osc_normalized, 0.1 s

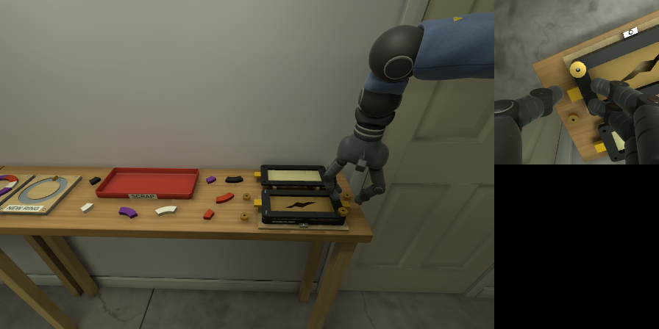R 631 -257 976, -1 0 -100, 43 90 0, 34, tips 0 -29 176, 15 27 177, -15 27 178. Base. Head 2 35. Camera 144 -3 1413, 82 3 -58, 3 -100 0

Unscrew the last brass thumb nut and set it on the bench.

[-0.037, 0.016, -0.008, 0.000, 0.004, -0.254, 0.55, 0.000, 0.000, 0.000, 0.000, 0.000, 0.000, 0.000, 0.000, 0.000, 0.000, 0.000, 0.000, 0.000, 0.000]
